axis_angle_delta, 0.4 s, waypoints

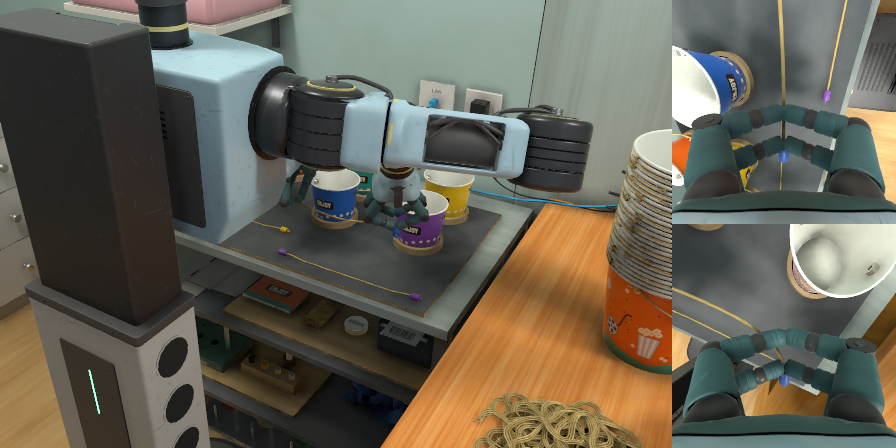R 383 -195 108, 24 9 -97, 50 -86 4, 0, tips 19 -4 110, 19 7 111, -19 7 110, -19 -7 110. L 368 20 105, 24 -6 -97, -97 -2 -24, 0, tips 19 5 110, 19 -6 110, -19 -7 109, -19 7 109. Base. Camera -578 -630 707, 75 44 -50, 51 -86 1

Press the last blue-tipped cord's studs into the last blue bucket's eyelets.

right position: 2.2 3.6 1.2; rotation: 0.26 -0.06 -0.96 45.5; thumb: 0.0 0.5 -0.3; index: 0.0 -0.7 -0.4; middle: 0.0 -0.4 -0.3; ring: 0.0 0.5 -0.3
left position: 2.1 4.1 1.0; rotation: 0.21 -0.95 0.24 6.8; thumb: 0.0 -0.4 -0.3; index: 0.0 0.7 -0.5; middle: 0.0 0.5 -0.3; ring: 0.0 -0.5 -0.3
base: 0.0 0.0 0.0
